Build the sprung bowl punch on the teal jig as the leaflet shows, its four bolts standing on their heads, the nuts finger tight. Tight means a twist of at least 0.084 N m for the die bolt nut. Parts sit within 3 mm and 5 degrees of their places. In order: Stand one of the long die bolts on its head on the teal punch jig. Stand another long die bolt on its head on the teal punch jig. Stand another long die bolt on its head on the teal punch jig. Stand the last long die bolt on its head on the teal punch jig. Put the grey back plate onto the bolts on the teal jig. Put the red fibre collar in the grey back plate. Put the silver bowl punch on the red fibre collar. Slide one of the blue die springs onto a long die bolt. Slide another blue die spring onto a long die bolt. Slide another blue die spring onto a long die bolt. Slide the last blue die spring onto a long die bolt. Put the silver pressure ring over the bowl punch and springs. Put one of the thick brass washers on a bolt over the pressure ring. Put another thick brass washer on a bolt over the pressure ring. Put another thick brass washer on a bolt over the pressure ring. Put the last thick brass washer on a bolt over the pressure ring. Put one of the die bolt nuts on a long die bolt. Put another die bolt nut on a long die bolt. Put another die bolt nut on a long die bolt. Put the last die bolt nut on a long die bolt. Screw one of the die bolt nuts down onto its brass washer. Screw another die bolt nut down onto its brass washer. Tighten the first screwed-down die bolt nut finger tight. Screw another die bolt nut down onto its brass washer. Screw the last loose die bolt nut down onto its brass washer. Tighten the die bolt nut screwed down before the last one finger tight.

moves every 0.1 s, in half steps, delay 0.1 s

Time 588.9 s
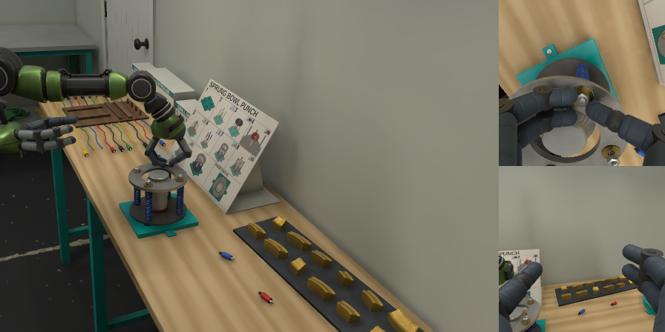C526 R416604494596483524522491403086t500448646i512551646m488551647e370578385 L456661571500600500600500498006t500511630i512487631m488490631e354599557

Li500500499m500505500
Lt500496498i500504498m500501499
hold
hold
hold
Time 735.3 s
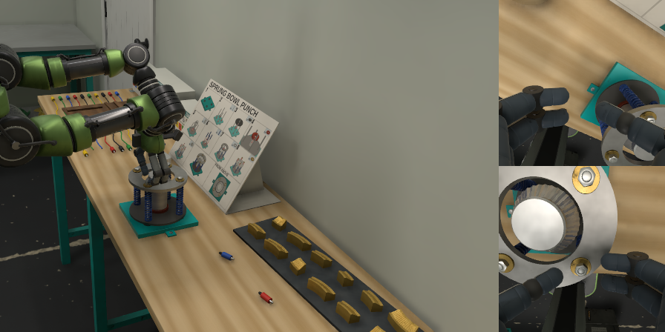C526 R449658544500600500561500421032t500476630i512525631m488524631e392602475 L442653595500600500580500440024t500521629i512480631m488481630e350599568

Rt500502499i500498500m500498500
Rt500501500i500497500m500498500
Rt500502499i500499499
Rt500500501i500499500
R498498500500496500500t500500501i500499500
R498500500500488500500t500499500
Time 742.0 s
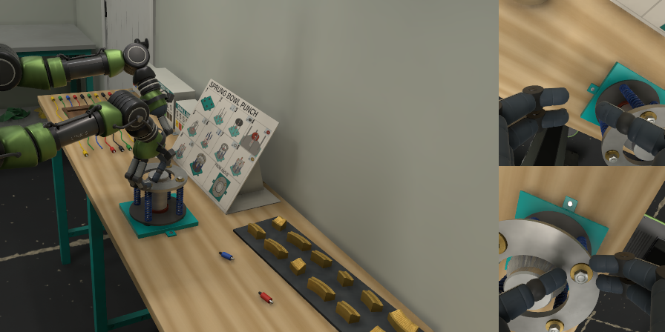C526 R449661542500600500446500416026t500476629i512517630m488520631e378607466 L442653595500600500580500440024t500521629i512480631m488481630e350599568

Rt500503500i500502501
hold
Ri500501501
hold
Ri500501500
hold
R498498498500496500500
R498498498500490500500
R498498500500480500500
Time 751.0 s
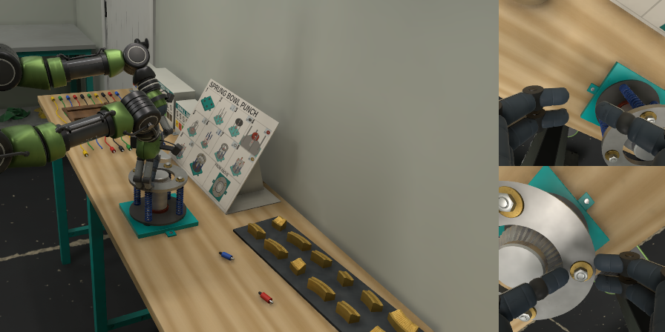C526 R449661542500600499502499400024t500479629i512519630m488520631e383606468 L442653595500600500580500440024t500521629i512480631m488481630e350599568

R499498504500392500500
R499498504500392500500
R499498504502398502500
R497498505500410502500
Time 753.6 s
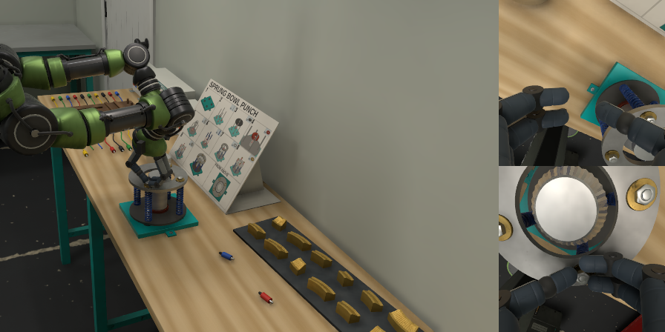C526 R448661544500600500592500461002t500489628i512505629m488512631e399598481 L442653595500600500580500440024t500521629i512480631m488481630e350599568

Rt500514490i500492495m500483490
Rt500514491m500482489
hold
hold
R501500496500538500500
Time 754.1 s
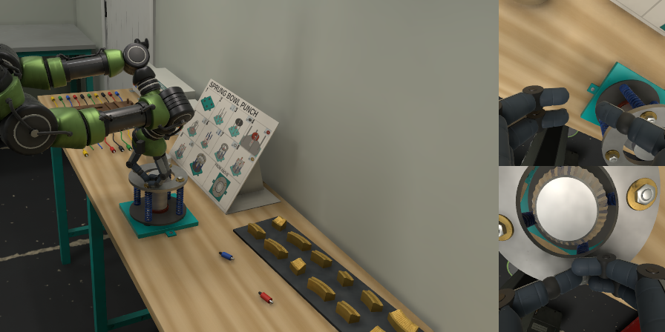C526 R448661544500600500592500461000t500492627i512500626m488513632e399598481 L442653595500600500580500440024t500521629i512480631m488481630e350599568

R503500495500576500500
R503500493500608500500
R503500491500618500500
R501500492502620500500t500514492i500495498m500481488
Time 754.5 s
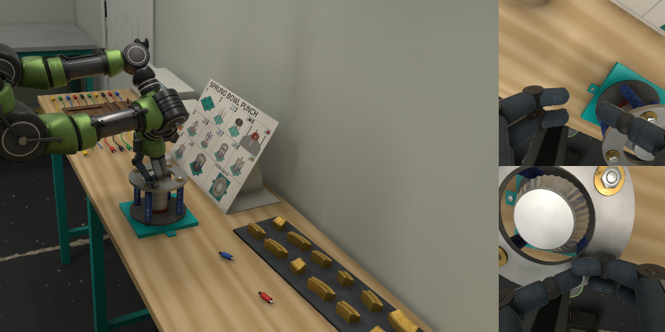C526 R449661544501600499561499421000t500492627i512500626m488513632e393602475 L442653595500600500580500440024t500521629i512480631m488481630e350599568

R500500490502620500500
R498500490502618500500
R496502490502618500500
R494502491502620500500
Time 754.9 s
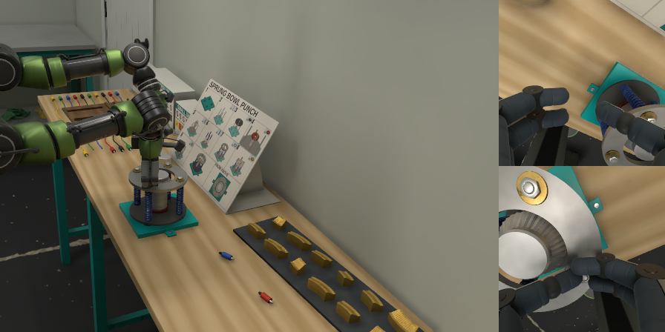C526 R449661543500600499496499400000t500492628i512499627m488513632e383606469 L442653595500600500580500440024t500521629i512480631m488481630e350599568

R494500491502614500500
R495500493502580498500t500513491i500496496m500480486
R495500495502542498500
hold
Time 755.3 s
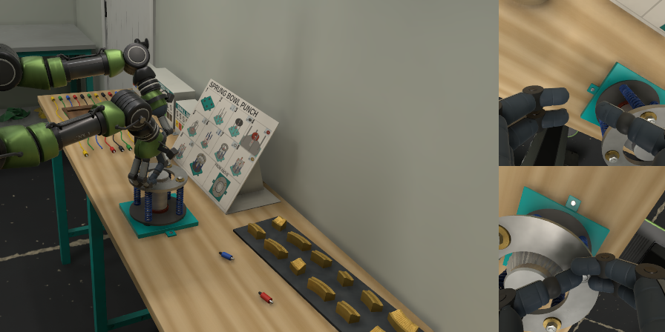C526 R449661542500600500447500415000t500492628i512499626m488513632e378607466 L442653595500600500580500440024t500521629i512480631m488481630e350599568

R495500497500504500500
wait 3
Rt500507496i500498498m500489493
Rt500501500i500499500m500499500
Rt500498500i500501500m500501500
Rt500497500i500503500m500503500
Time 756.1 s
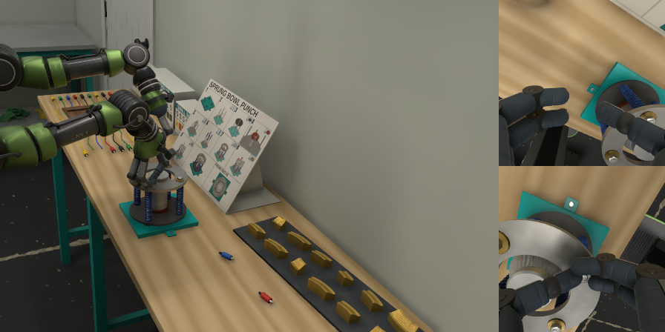C526 R449661542500600500446500416000t500492628i512500627m488513632e378607465 L442653595500600500580500440024t500521629i512480631m488481630e350599568

Rt500496500i500504500m500505500
Rt500491500i500512501m500508499
Rt500487501i500516503
Rt500487501i500514503m500503499
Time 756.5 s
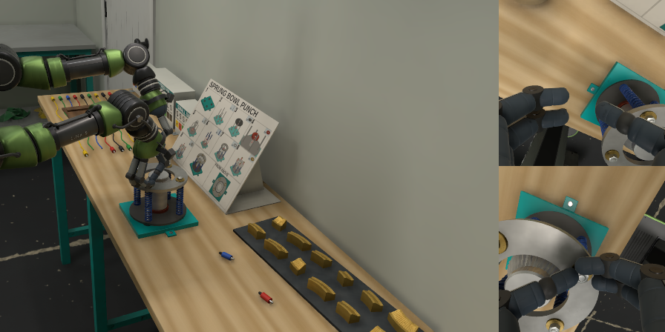C526 R449661542500600500446500416011t500485628i512507627m488519632e378607465 L442653595500600500580500440024t500521629i512480631m488481630e350599568

Rt500496501i500509502
Rt500501501i500505502
Ri500503501
hold
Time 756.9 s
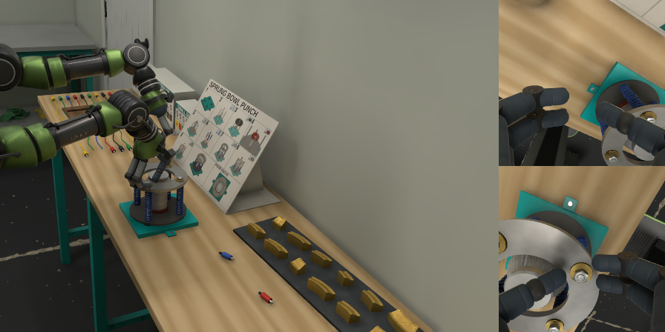C526 R449661542500600500446500416025t500478629i512519630m488521631e378607465 L442653595500600500580500440024t500521629i512480631m488481630e350599568

hold
R498500498500492500500
R498500500500482500500
R498500500500470500500
R498498500500458500500
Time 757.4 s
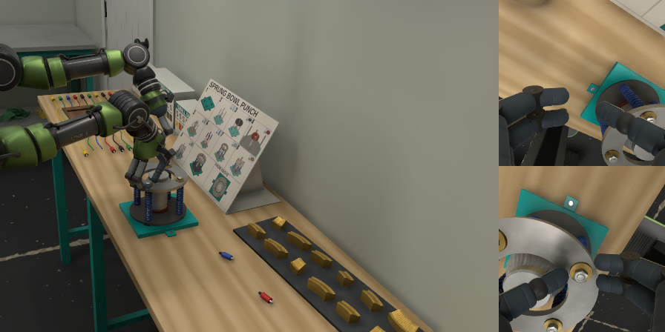C526 R449661542500600500451500413025t500479630i512520630m488521631e379607466 L442653595500600500580500440024t500521629i512480631m488481630e350599568

R498498500500446500500
R500498502500434500500
R498498502500420500500
R498498502500408500500
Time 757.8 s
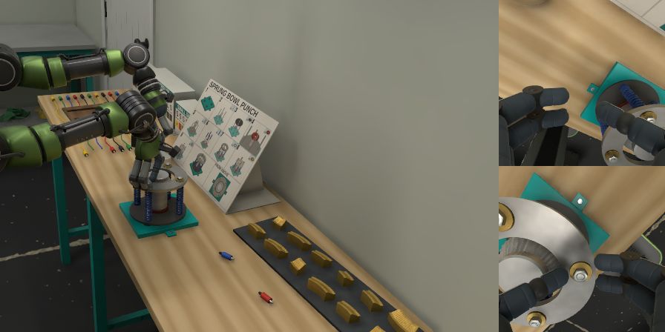C526 R449661542500600499482499402025t500479630i512520630m488521631e382606467 L442653595500600500580500440024t500521629i512480631m488481630e350599568

R499498504500398500500
R499498504500392500500
R499498504502394502500
R499498504502400502500
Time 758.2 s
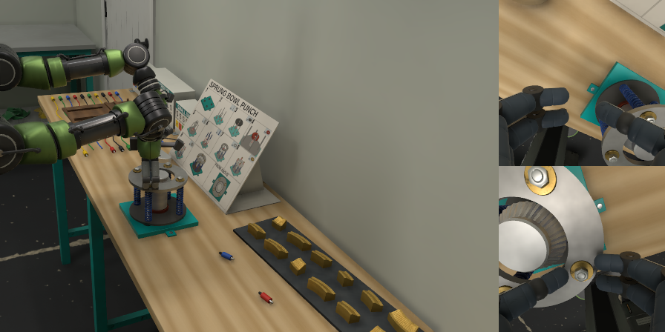C526 R448661543501600499540499408025t500479630i512520630m488521631e389603473 L442653595500600500580500440024t500521629i512480631m488481630e350599568

R499498504500410502500
R499498504500422500500
R496498503500436500500
R496498501500448500500
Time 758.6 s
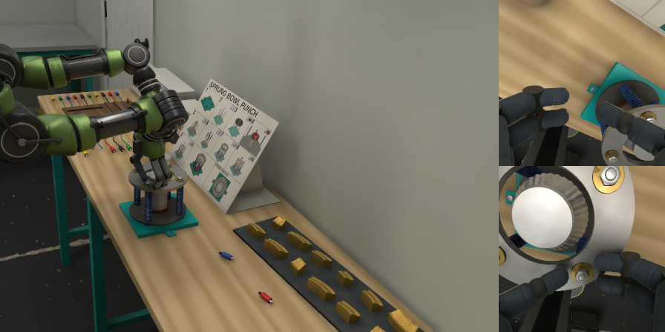C526 R449661544500600500580500441025t500479630i512520630m488521631e396600479 L442653595500600500580500440024t500521629i512480631m488481630e350599568

R496498501500462500500
R498498500500474500500
R498498498500486500500
R500498498
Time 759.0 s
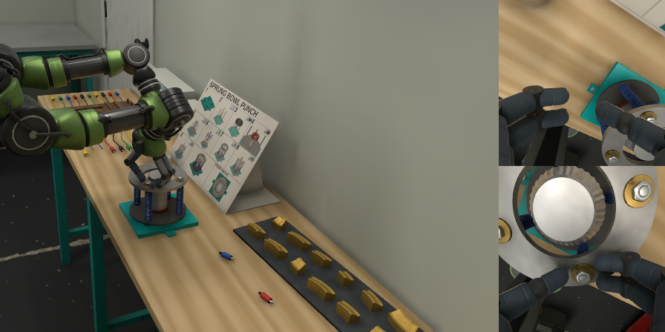C526 R448661544500600500592500460025t500479630i512520630m488521631e398598481 L442653595500600500580500440024t500521629i512480631m488481630e350599568

hold
hold
hold
Rt500505500i500495500m500494500
hold
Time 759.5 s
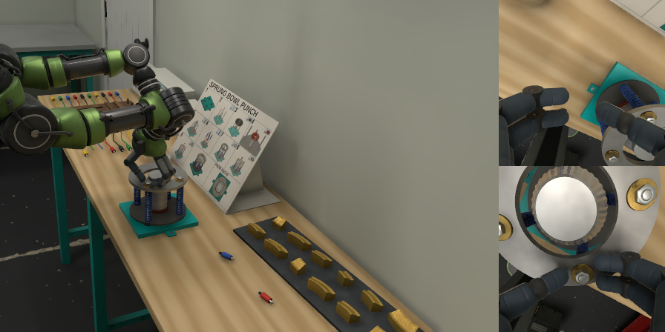C526 R448661544500600500592500461024t500479630i512520630m488520631e399598481 L442653595500600500580500440024t500521629i512480631m488481630e350599568

Rt500505500i500495500
Rt500505500i500495500m500494499
Rt500505500i500495500m500494500
Rt500505500i500495500m500495500
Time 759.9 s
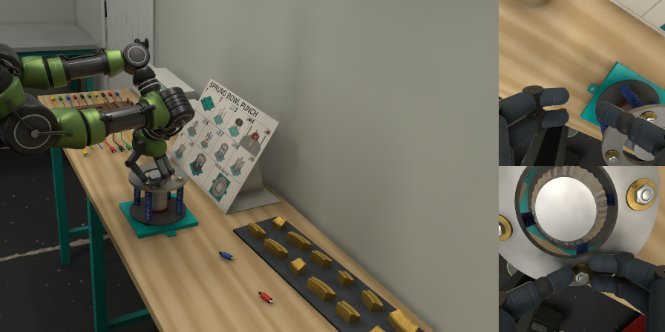C526 R448661544500600500592500461011t500485630i512514631m488513631e399598481 L442653595500600500580500440024t500521629i512480631m488481630e350599568

Rt500500499i500495500m500500499
Rt500500499i500495500m500500499
Ri500495500
Ri500500499
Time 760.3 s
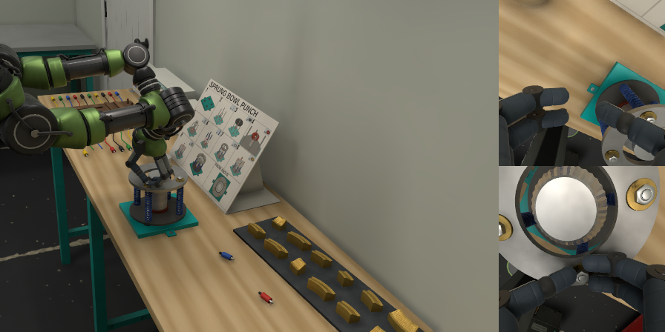C526 R448661544500600500592500461007t500486629i512508631m488513631e399598481 L442653595500600500580500440024t500521629i512480631m488481630e350599568

Rt500507496i500497497m500494497
Rt500514491i500492494m500489494
Rt500517488i500489493m500486492
Rt500511492i500492495
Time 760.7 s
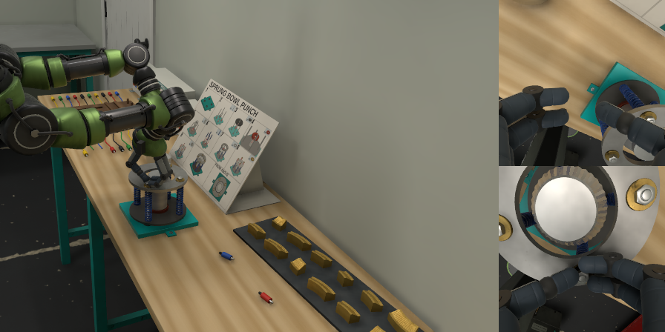C526 R448661544500600500592500461000t500491626i512502627m488512631e399598481 L442653595500600500580500440024t500521629i512480631m488481630e350599568

Rt500512492i500494497m500484491
hold
Rt500513492m500483490
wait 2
R499500496500538500500
R501500496500578500500
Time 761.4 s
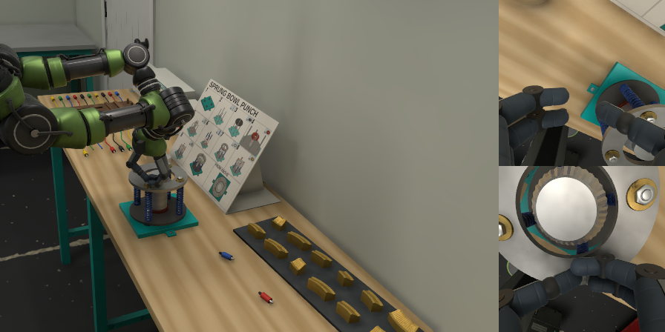C526 R448661544500600500592500461000t500492627i512499626m488513631e398599481 L442653595500600500580500440024t500521629i512480631m488481630e350599568

R503500493500608500500
R501500492500616500500t500513492i500495497m500482489
R501500492502618500500
R498500490502620500500
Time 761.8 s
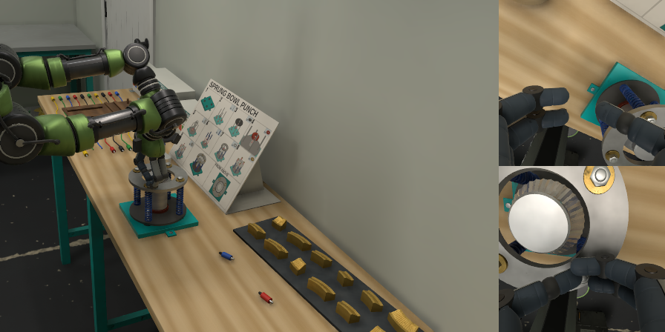C526 R449661544500600499554499416000t500492627i512499626m488513631e390603473 L442653595500600500580500440024t500521629i512480631m488481630e350599568

R498500490502620500500
R496500490502620500500
R494500491502620500500
R493500493502612500500t500513493m500481488
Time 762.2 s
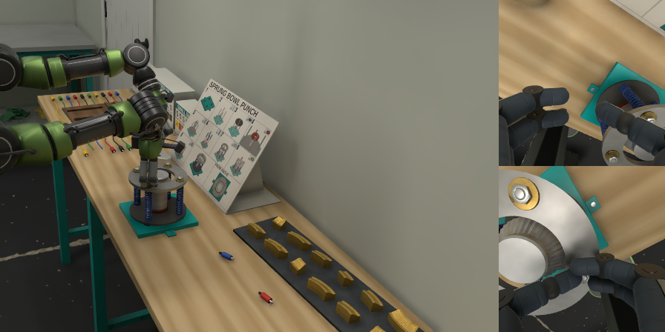C526 R449661543500600499487499401000t500491627i512499626m488512631e381606467 L442653595500600500580500440024t500521629i512480631m488481630e350599568

R493500495502580498500
R495500497
hold
R496500499500504500500
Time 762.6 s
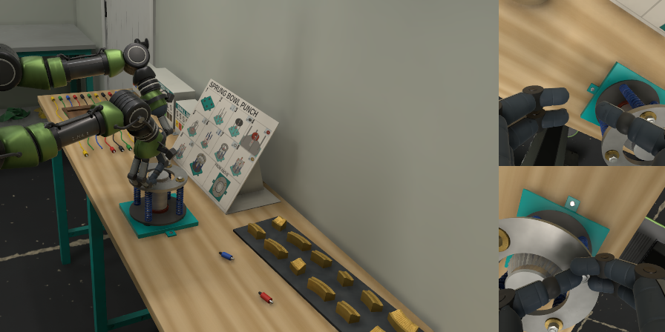C526 R449661542500600500447500415000t500492628i512499627m488512631e378607465 L442653595500600500580500440024t500521629i512480631m488481630e350599568

Ri500494496m500480486
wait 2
Rt500507496i500497498m500489494
Rt500501500i500501500m500499500
Rt500498500i500502500m500501500
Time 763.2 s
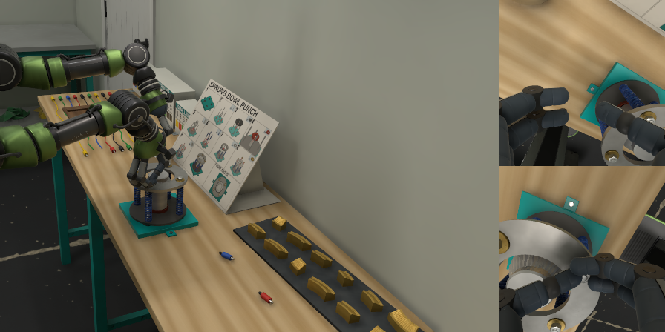C526 R449661542500600500446500416000t500491628i512499627m488512632e378607465 L442653595500600500580500440024t500521629i512480631m488481630e350599568

Rt500497500i500503500m500503500
Rt500496500i500504500m500505500
Rt500491501i500513501m500508500
Rt500487501i500517502m500507499
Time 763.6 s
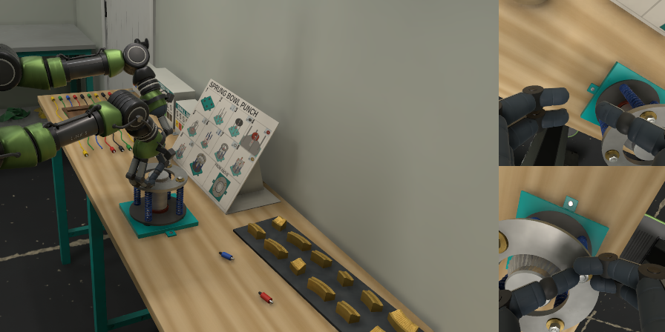C526 R449661542500600500446500416007t500487628i512504627m488517632e378607465 L442653595500600500580500440024t500521629i512480631m488481630e350599568

R500500498t500487502i500515503m500503499
Rt500496501
hold
R498498498t500503500i500502501
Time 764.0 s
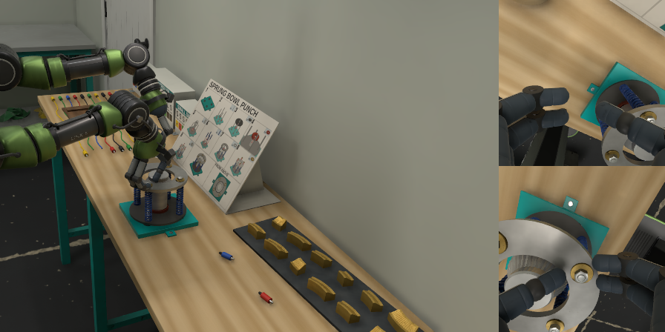C526 R449661542500600500446500416025t500478629i512519630m488520631e378607465 L442653595500600500580500440024t500521629i512480631m488481630e350599568

hold
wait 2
R498498500500492500500
R498498500500482500500
R498498500500470500500
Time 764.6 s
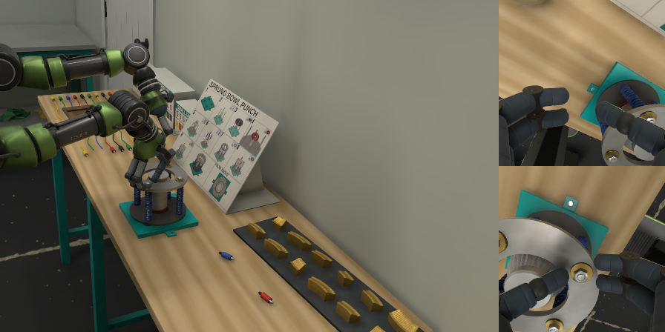C526 R449661542500600500449500414024t500479629i512520630m488520631e378607465 L442653595500600500580500440024t500521629i512480631m488481630e350599568

R498500500500458500500
R498500500500446500500
R498500500500434500500
R498498502500420500500
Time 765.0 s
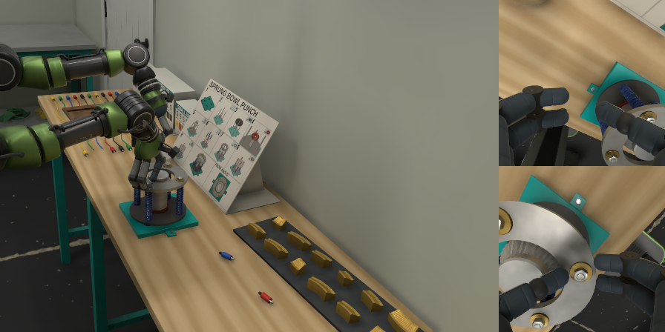C526 R448661542500600500476500403024t500479629i512520630m488520631e380606467 L442653595500600500580500440024t500521629i512480631m488481630e350599568

R498498502500408500500
R501498504500398500500
R499498504500392500500
R499498504500394500500
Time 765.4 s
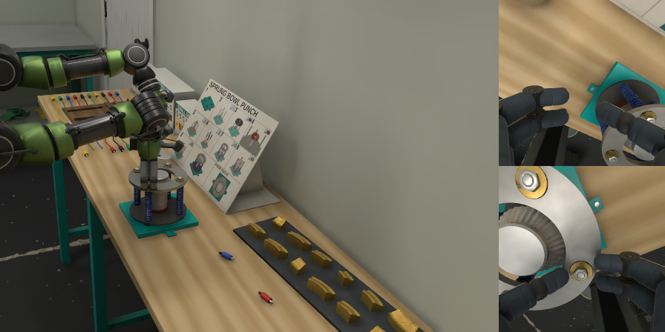C526 R448661543501600499533499405024t500479629i512520631m488520631e387604471 L442653595500600500580500440024t500521629i512480631m488481630e350599568

R499498504502400502500
R499498504500410502500
R499496504500422502500
R496496503500436500500
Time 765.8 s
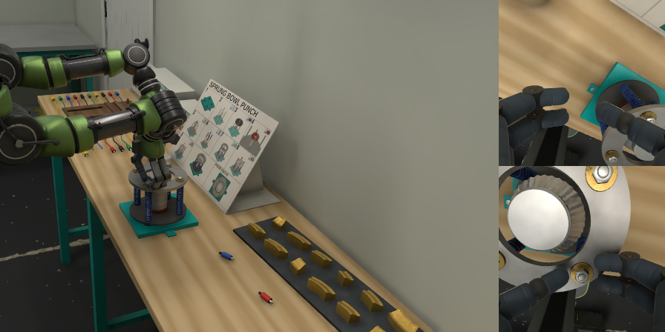C526 R449661544500600500577500437024t500479629i512520631m488520631e395601477 L442653595500600500580500440024t500521629i512480631m488481630e350599568

R496498503500448500500
R496500501500462500500
R498498500500474500500
R498498498500486500500
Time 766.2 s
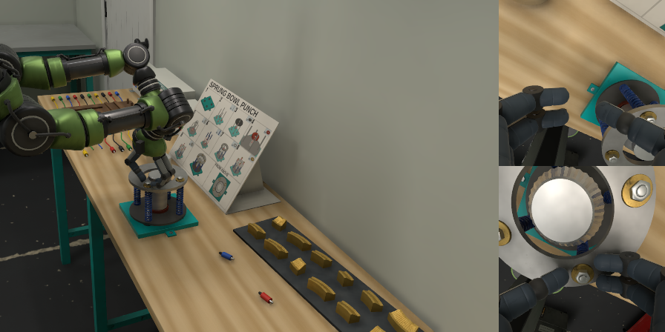C526 R448661544500600500591500459024t500479629i512520631m488520631e398599481 L442653595500600500580500440024t500521629i512480631m488481630e350599568

R500498498
hold
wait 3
Rt500505500i500495500m500495500
hold
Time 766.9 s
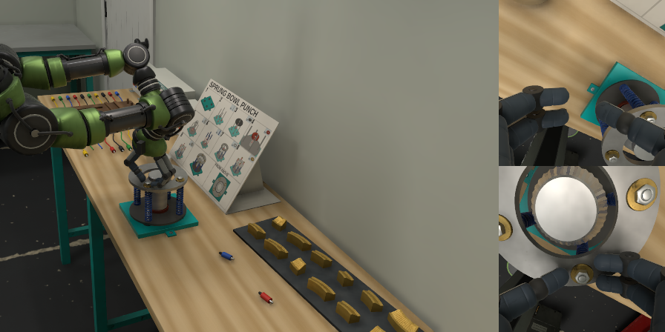C526 R448661544500600500592500461024t500479629i512519631m488520631e399598481 L442653595500600500580500440024t500521629i512480631m488481630e350599568

Ri500495500m500495500
Rt500505500i500495500m500495500
Ri500495500m500495500
Rt500504500i500495500m500495500
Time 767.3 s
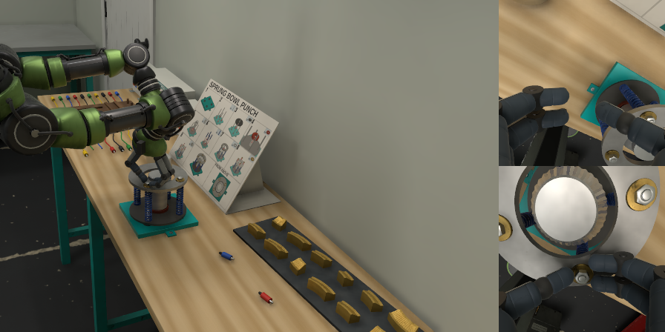C526 R448661544500600500592500461011t500485629i512513631m488514631e399598481 L442653595500600500580500440024t500521629i512480631m488481630e350599568

Ri500495500m500495500
Rt500499500i500495500m500500499
Ri500495500m500500499
Rt500504498i500498499m500496498
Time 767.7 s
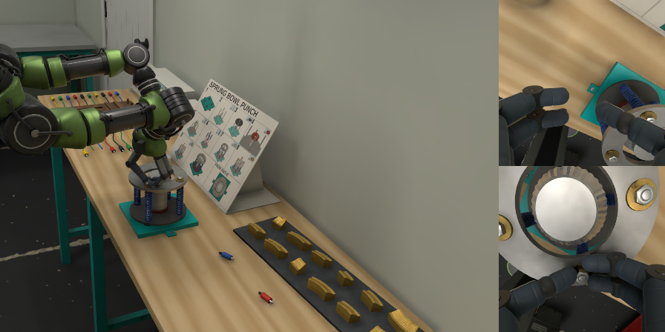C526 R448661544500600500592500461007t500486630i512507631m488512631e399598481 L442653595500600500580500440024t500521629i512480631m488481630e350599568

Rt500511494i500495496m500490496
Rt500517488i500491492m500486492
Rt500516488i500490493m500484491
Rt500512492i500495497m500485492
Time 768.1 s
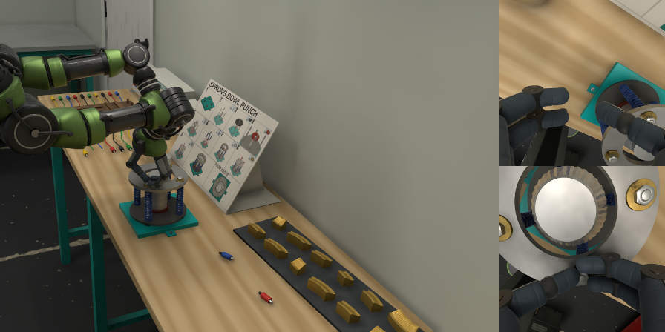C526 R448661544500600500592500461000t500490627i512501626m488513631e399598481 L442653595500600500580500440024t500521629i512480631m488481630e350599568

Rt500508496i500501502m500487494
Rt500505498i500503503m500489495
Ri500502502
Rt500507496i500500499m500488494
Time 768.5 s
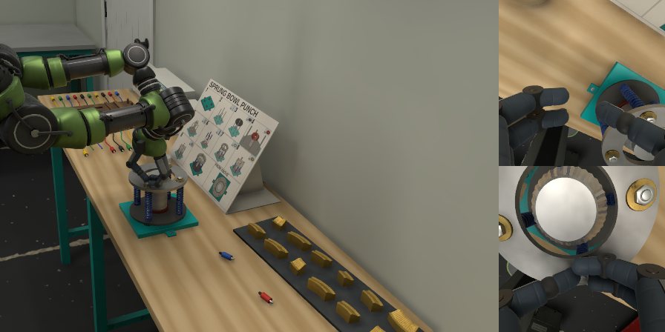C526 R448661544500600500592500461000t500490628i512501627m488512632e399598481 L442653595500600500580500440024t500521629i512480631m488481630e350599568

R498500498500506500500t500510494i500497498m500486492
R499500496500538500500t500512492i500496497m500485491
R501500496500576500500t500513491i500496497m500483490
R501500494500604500500t500515490i500495497m500482489
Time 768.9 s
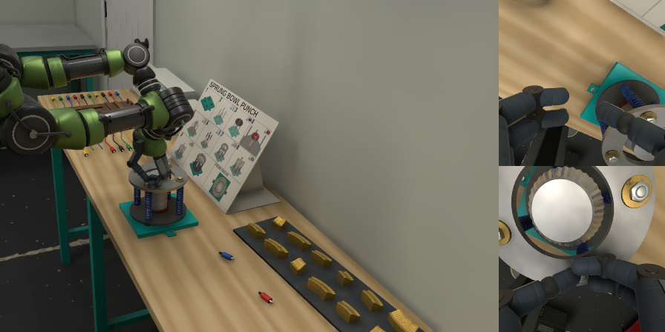C526 R449661544500600500584499445000t500490628i512500626m488513632e397600479 L442653595500600500580500440024t500521629i512480631m488481630e350599568

R501500492500616500500
R499500492502618500500i500495497m500481488
R499500492502620500500
R497500492502620500500
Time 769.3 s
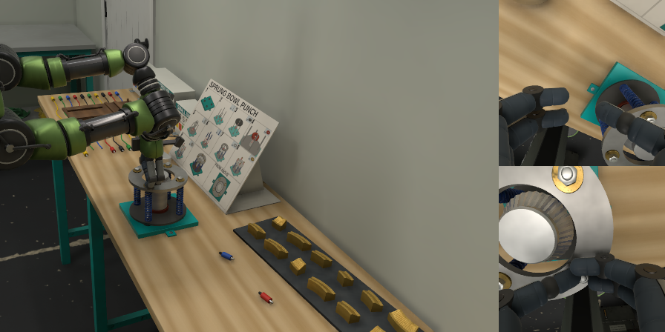C526 R449661543500600499531499405000t500490628i512498626m488513632e388604471 L442653595500600500580500440024t500521629i512480631m488481630e350599568

R497500492502620500500
R495500493502618498500
R495500493502612498500
R495500495502580498500
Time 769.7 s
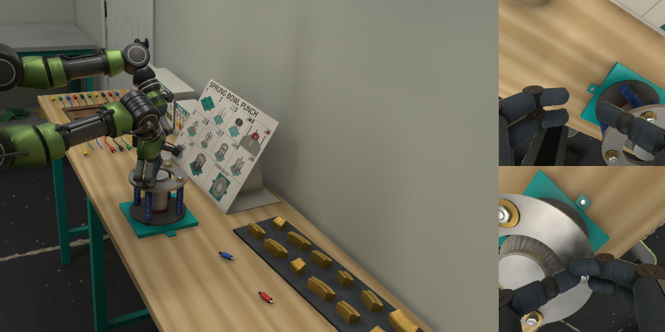C526 R449661542499600499463499407000t500490628i512498626m488513632e380606466 L442653595500600500580500440024t500521629i512480631m488481630e350599568

hold
hold
hold
hold
